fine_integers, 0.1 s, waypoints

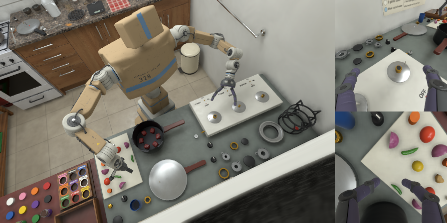R 408 -475 914, 1 -2 -100, -88 -47 0, 44, tips 0 -31 146, 0 30 147. L 473 271 985, 49 -69 -53, -82 -58 0, 126, tips 0 75 146, 0 -74 147. Base. Camera 757 -307 1970, -41 22 -88, 61 79 -8
40776,-47529,91427,26847,-16159,289,4363,0,-3064,14555,0,2960,14655,47253,27086,98485,21439,-11106,11847,12610,0,7453,14603,0,-7399,14658,0,0,0

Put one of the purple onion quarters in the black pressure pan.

44254,-55404,89279,25967,-17411,506,4432,0,-3089,14560,0,3041,14627,47211,27076,98558,21468,-11042,11874,12610,0,7458,14601,0,-7409,14653,-2,-4,2
